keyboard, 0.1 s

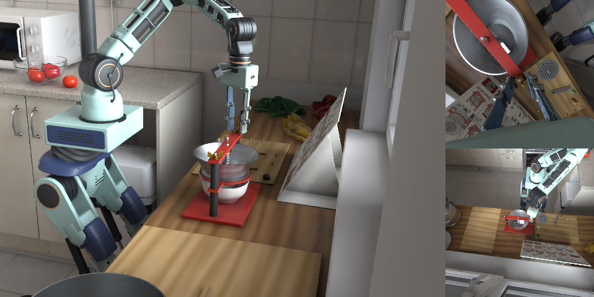R 57 460 1467, 0 100 0, -79 0 62, 34. Base. Camera 663, 1 34 94, 100 -3 0

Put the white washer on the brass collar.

> r7
